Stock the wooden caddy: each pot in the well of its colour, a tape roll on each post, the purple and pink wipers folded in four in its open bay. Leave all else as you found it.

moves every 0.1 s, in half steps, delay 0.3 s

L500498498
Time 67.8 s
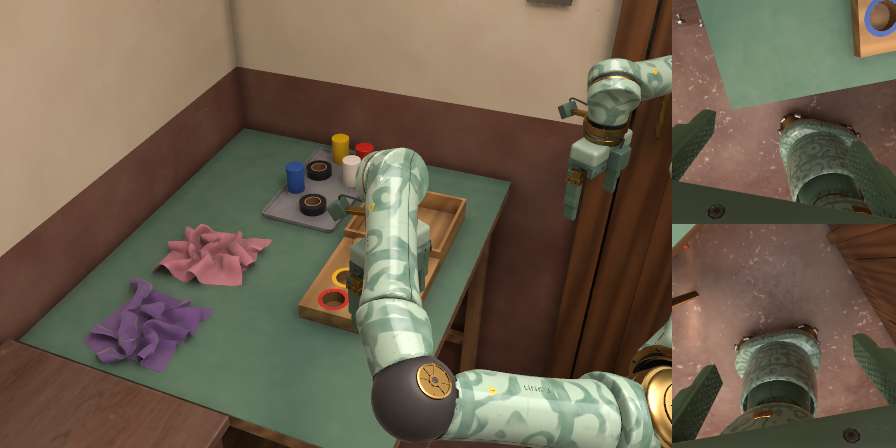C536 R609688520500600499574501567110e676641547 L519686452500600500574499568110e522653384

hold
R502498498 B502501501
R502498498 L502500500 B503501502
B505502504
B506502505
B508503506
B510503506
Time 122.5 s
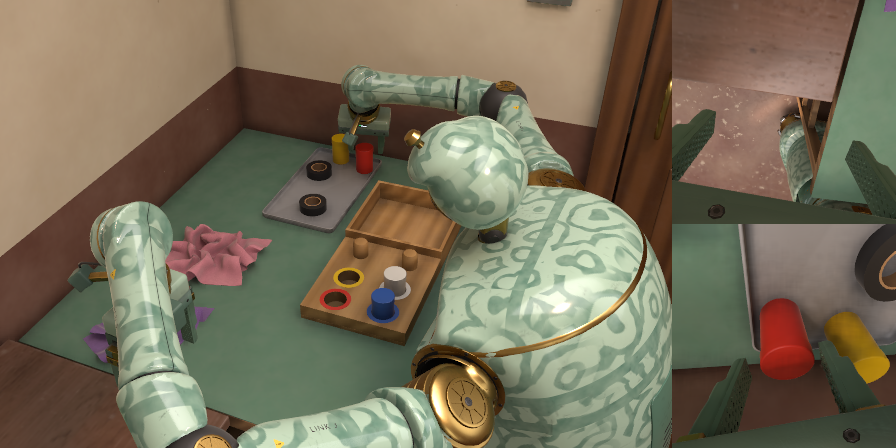C536 R519726629507592538401500517058e583674584 L442686424500600501546499589110e469653361

R502498498500500500460
R500498498500500500460
R500498500500500500460
R500498500500500500490
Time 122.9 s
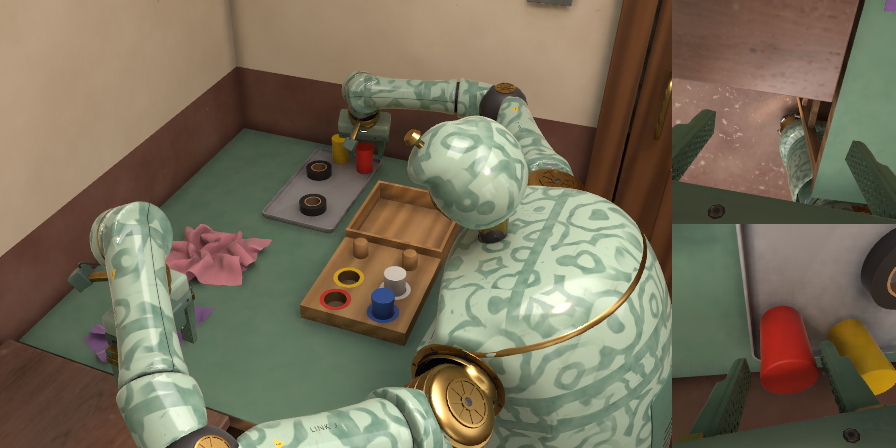C536 R519728630506592539401500517058e583675584 L442686424500600501546499589110e469653361

R502498500500500500490
R502498498500500500490
hold
hold
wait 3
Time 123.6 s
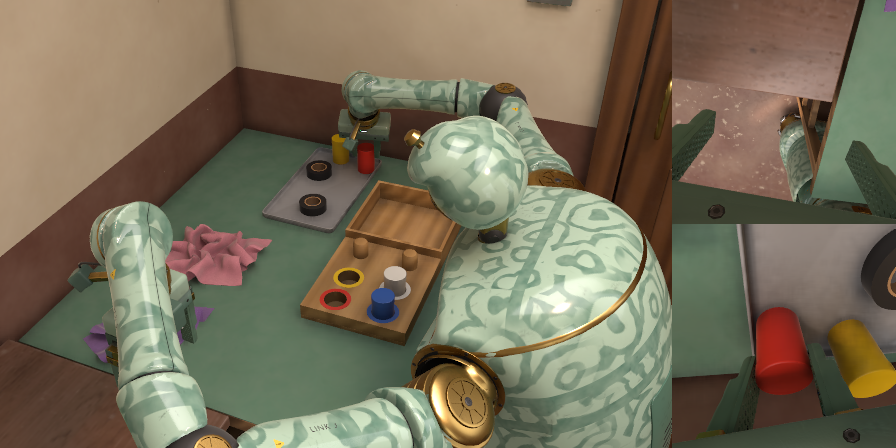C536 R519728629507592538401500517040e583675584 L442686424500600501546499589110e469653361

R500468500
R500436498e498472498
R500406490
R501402478
R493428443
R487466407
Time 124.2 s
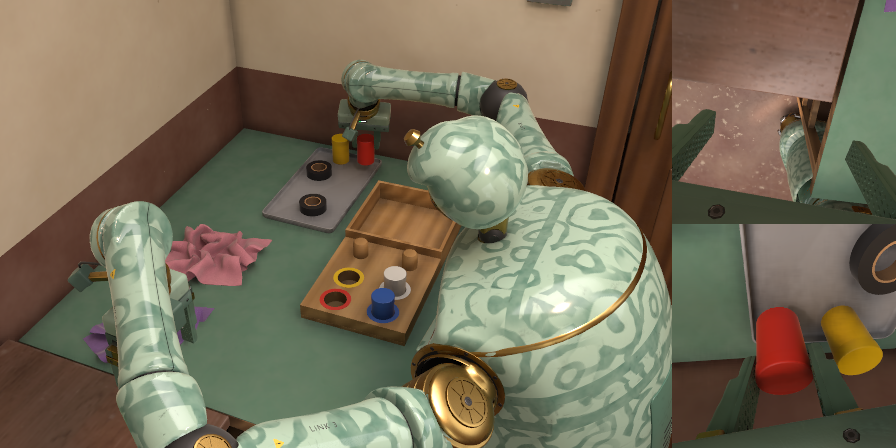C536 R519717629506592538401500517040e583671584 L442686424500600500546499589110e469653361

R485490387500502498500
R484498382
R484502382e483472494
R484502380496502499500
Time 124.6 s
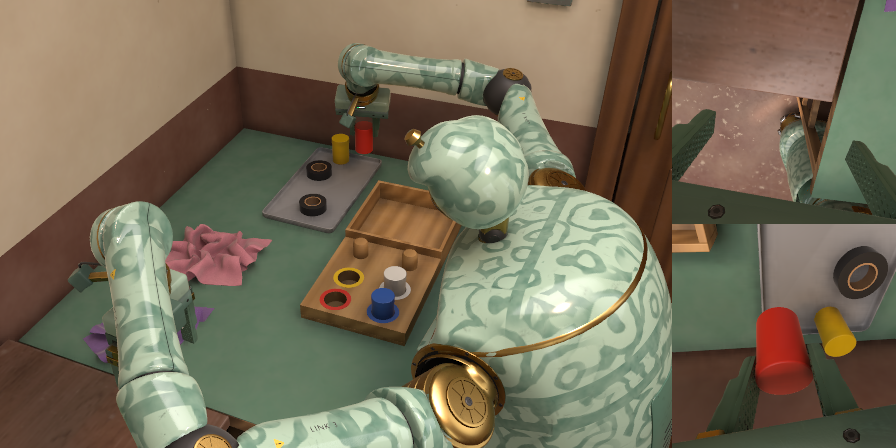C536 R517707616506592539401499517040e584667583 L442686424500600500546499589110e469653361

R486500381
R486500381
R484502380498502498500
R484502380
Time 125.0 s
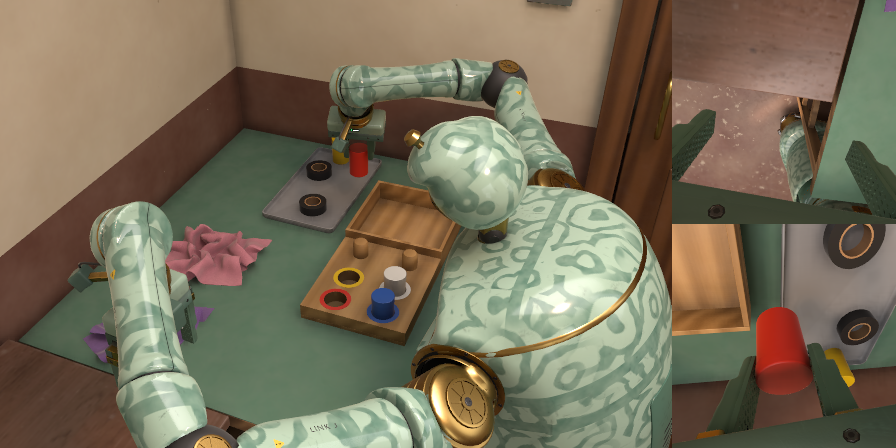C536 R512707589507592539402499518040e579660581 L442686424500600500546500589110e469653361

R484502380498502500500
R486500381
R486502383498502500500
R484502380
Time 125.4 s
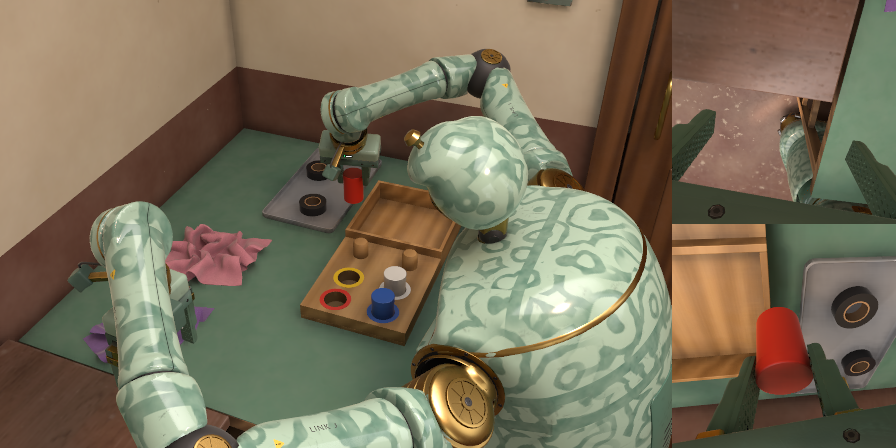C536 R508707565507592539402500519040e568652576 L442686424500600500546500589110e469653361

R484502382
R486500383498502500500
R486500381
R484504380
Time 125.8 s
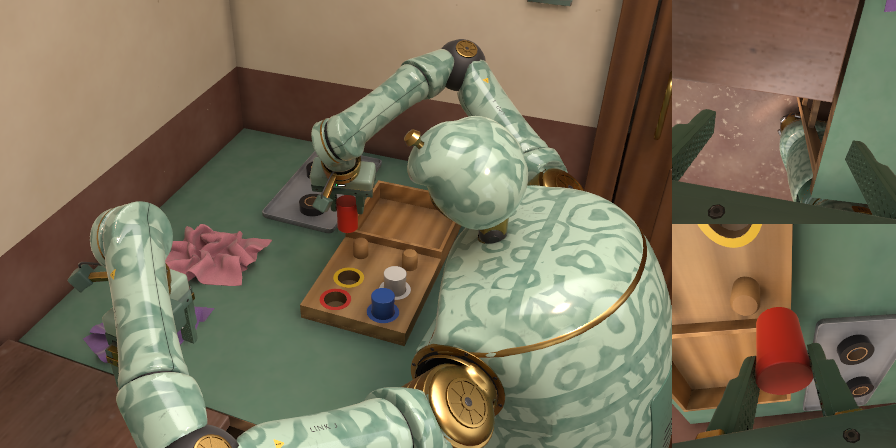C536 R505707544508592539402499520040e558645569 L442686424500600500546500589110e469653361

R485516387496500499500
R488530399
R493546433
R496554469
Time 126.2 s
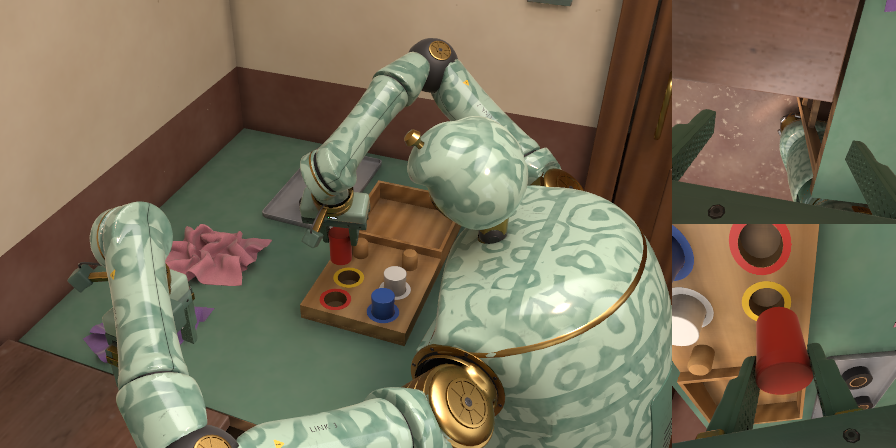C536 R501708518508592539402500521040e539638551 L442686424500600500546500589110e469653361

R500540492
hold
hold
R502498498500502500500
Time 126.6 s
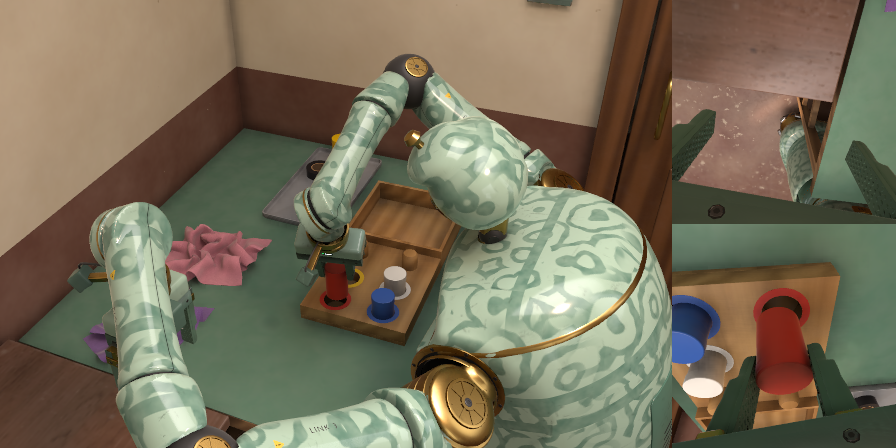C536 R500718509508592538402500521040e532642545 L442686424500600500546499589110e469653361

hold
hold
hold
R500502502
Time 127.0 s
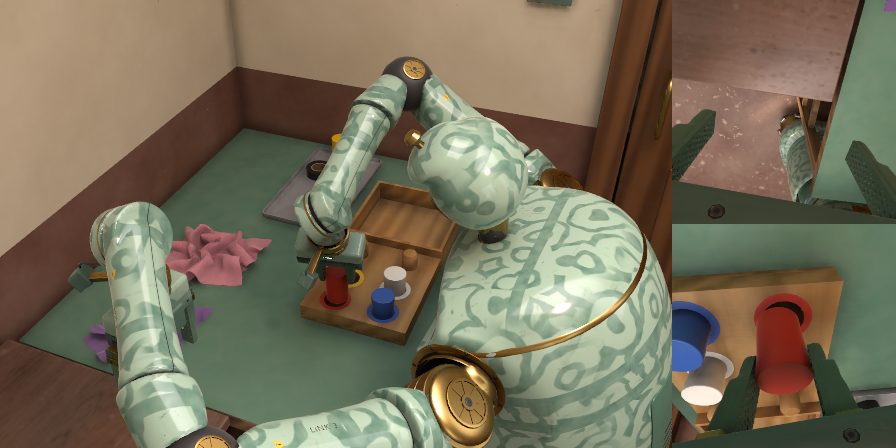C536 R500718509509592538402500522040e532642545 L442686424500600501546499589110e469653361

R497506505
R495508505
R497508504
R500508500
R502510500
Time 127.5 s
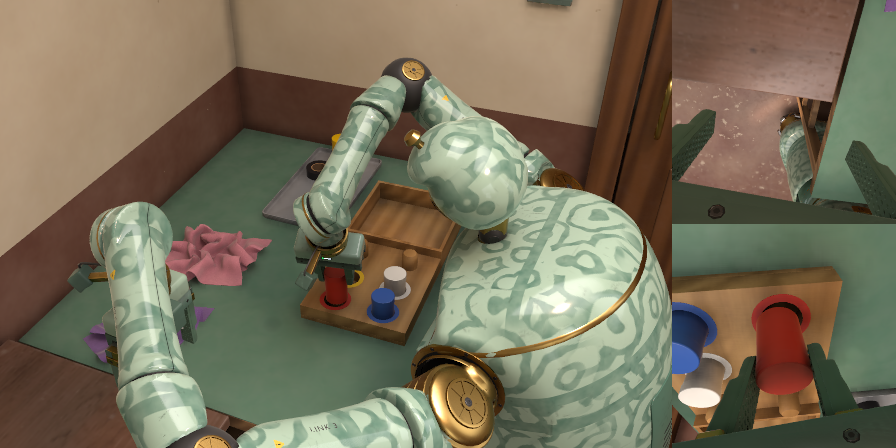C536 R499719510509592538402500522040e531643546 L442686424500600501546499589110e469653361

R502512500
R500512500
R500510498
R500510498
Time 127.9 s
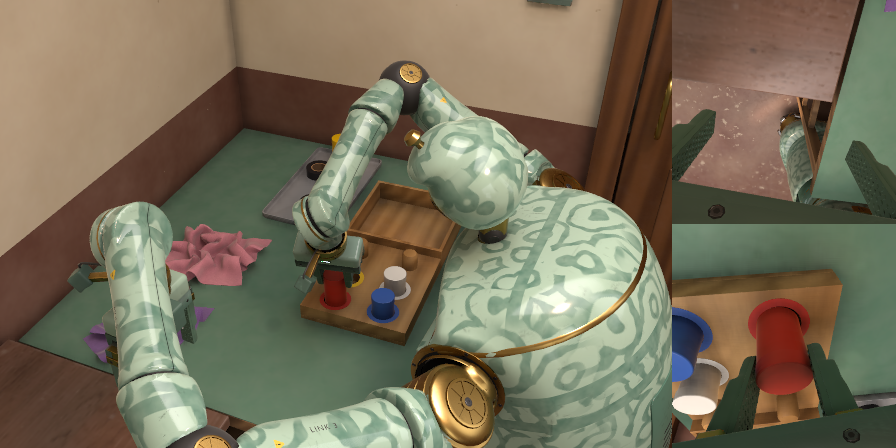C536 R499721510508592538402500522040e531645546 L442686424500600501546499589110e469653361

R502510498
R502510500
R502510500
R502510500
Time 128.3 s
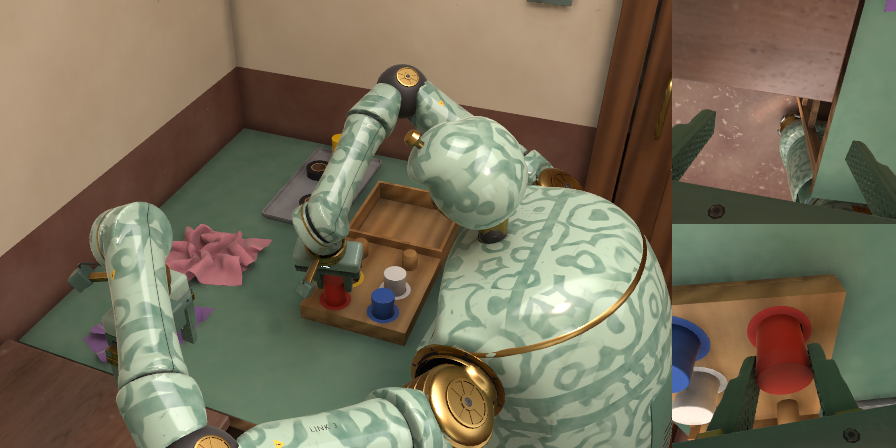C536 R499724510509592538402500522040e530646546 L442686424500600501546499589110e469653361

R500508498
hold
hold
R502500500
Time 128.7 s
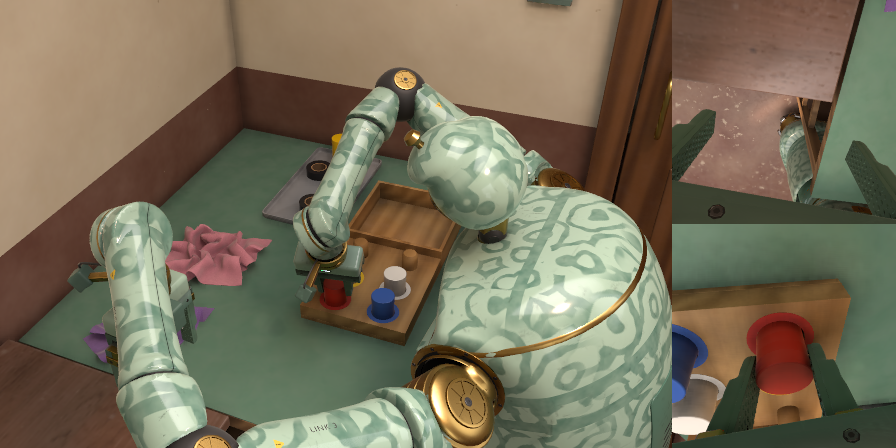C536 R499726510508592538402500522040e529648546 L442686424500600501546499589110e469653361

hold
R502500500500500500513
hold
hold
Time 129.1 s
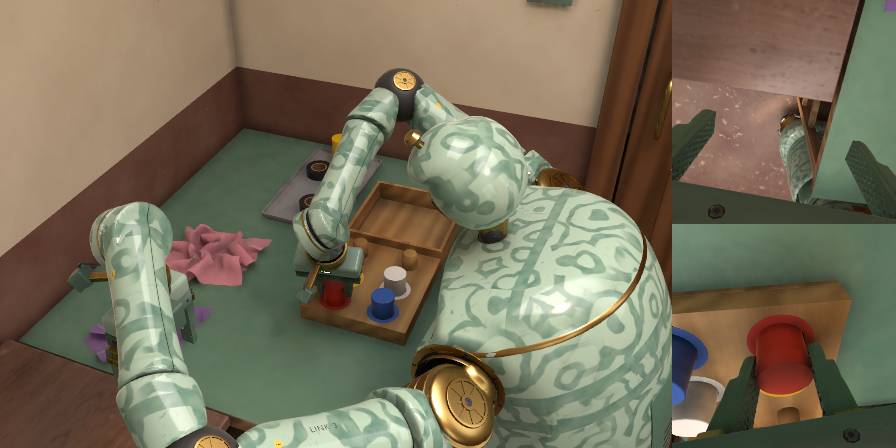C536 R499726510508592538402500522040e529648546 L442686424500600501546499589110e469653361

hold
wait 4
R500470500
R501442504500500500505
R503430527
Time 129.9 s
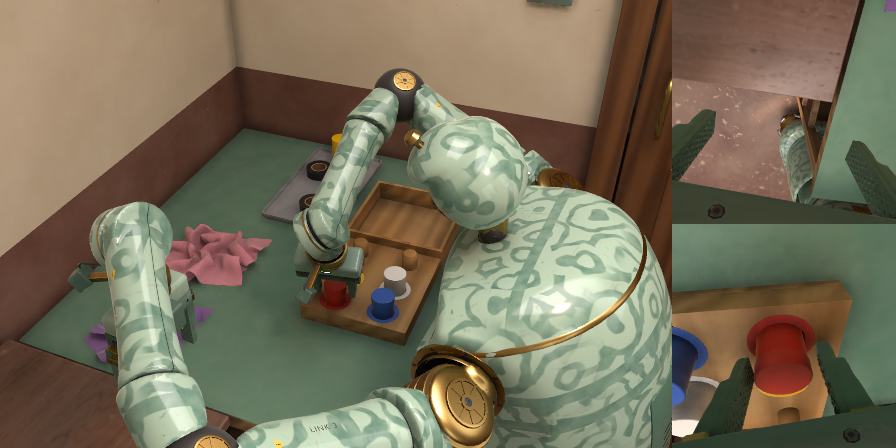C536 R499726510509592538402500522053e529648546 L442686424500600501546499589110e469653361

R504438558e549476541
R504462589500502500500e554500562
R505486605500504500500
R506498609502504500500
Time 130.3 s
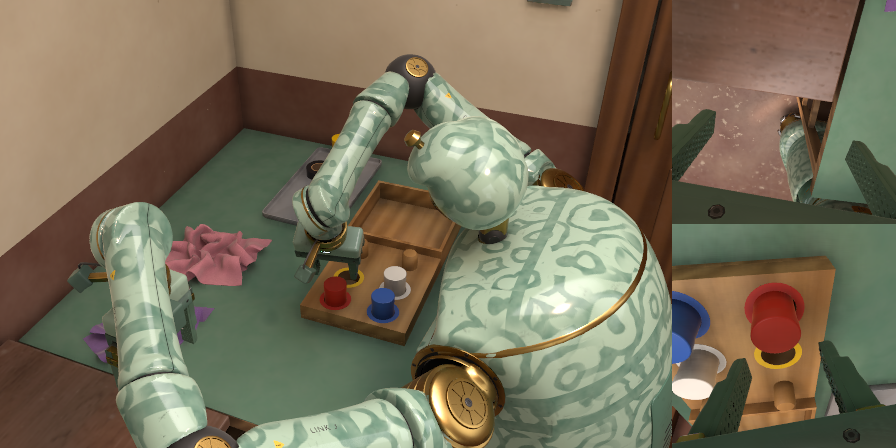C536 R499715514508592538402500522058e533642547 L442686424500600501546499589110e469653361

R505500611502504500500
R505500611502504500500
R505500613502504500500
R503498613502504500500
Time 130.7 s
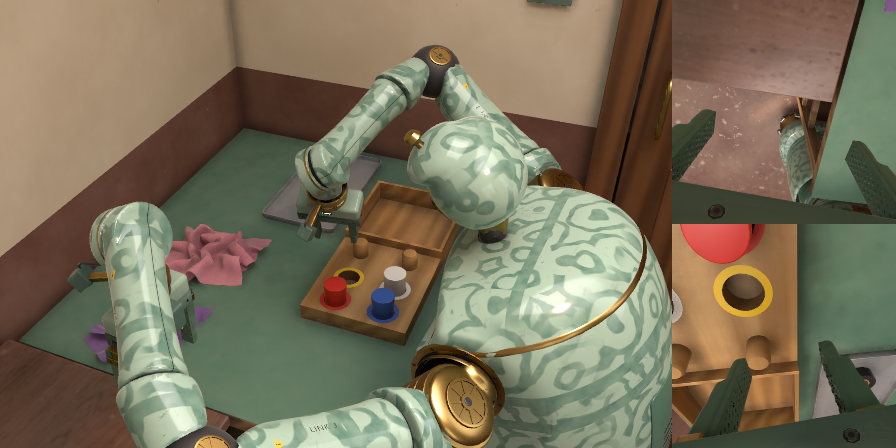C536 R500712538509592537403500524058e548645564 L442686424500600501546499589110e469653361

R503498613502504500500
R505500613502504500500
R505500613502504500500
R505498613502504500500
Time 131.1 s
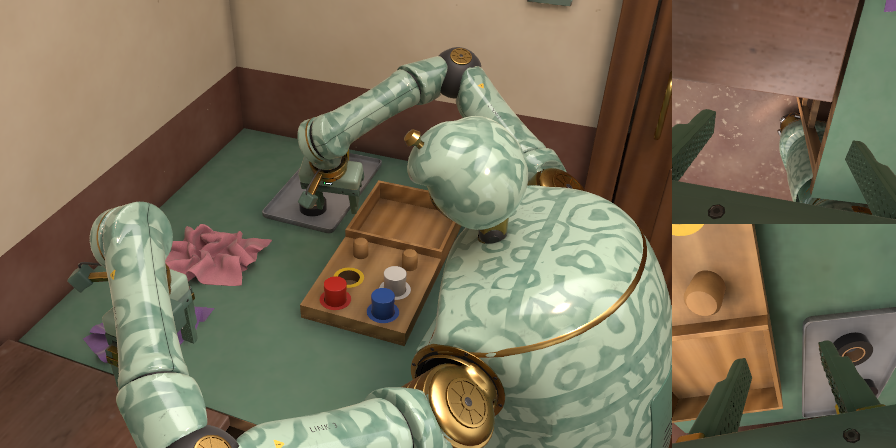C536 R501712561511592537404500527058e559652573 L442686424500600501546499589110e469653361

R503498611502504502500
R503498613
R505500613502504500500
R505500613
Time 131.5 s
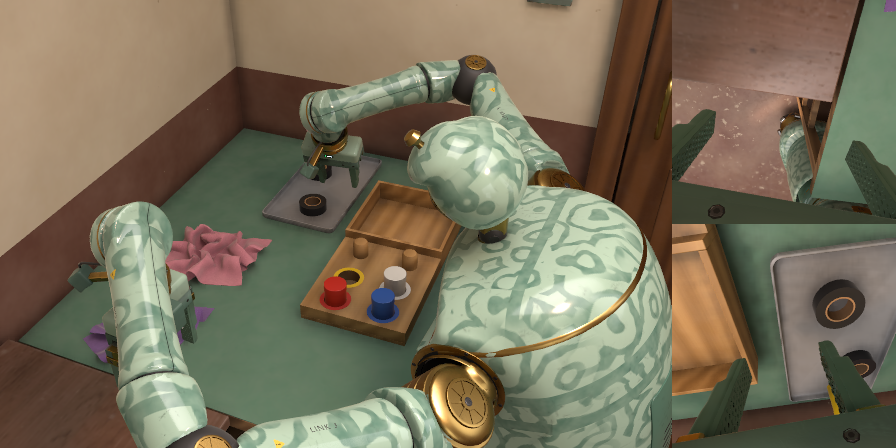C536 R503713585512592536405500530058e567658578 L442686424500600501546499589110e469653361

R503500613502504500500
R503500613
R503500613504502503500
R501498613504502503500
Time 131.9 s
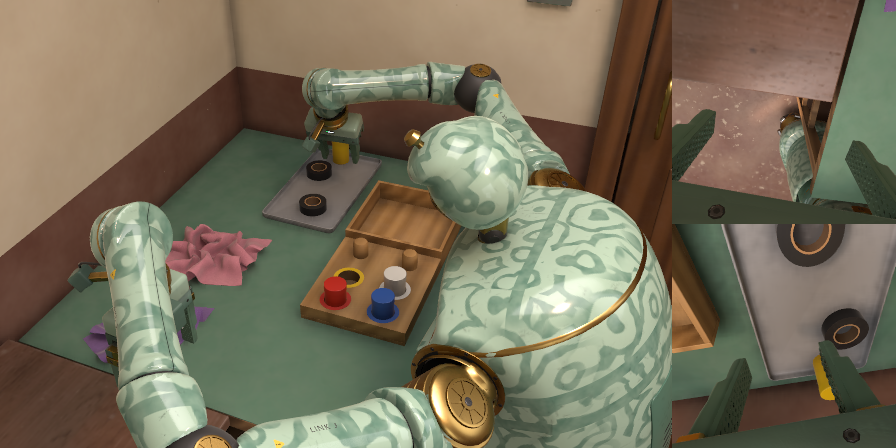C536 R504713608513592536406501533058e568664580 L442686424500600501546499589110e469653361

R502498609504504501500
R502500590
R502500570
R500498539
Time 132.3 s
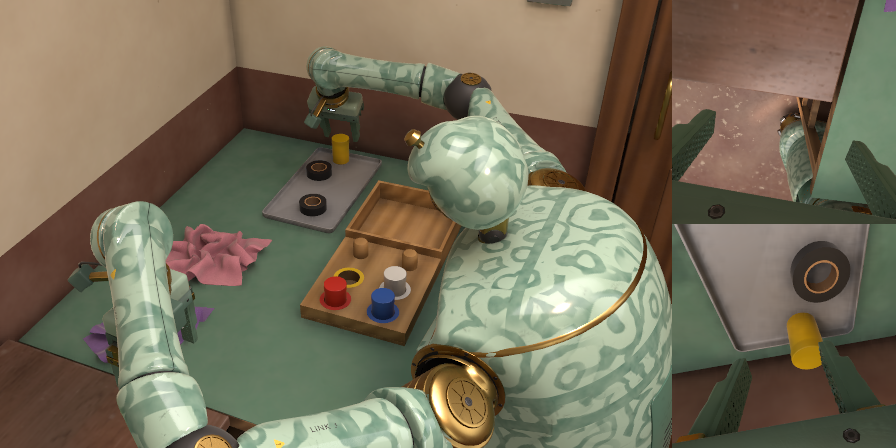C536 R505713631514592535406501535058e562668579 L442686424500600501546499589110e469653361

R497498514
hold
hold
hold
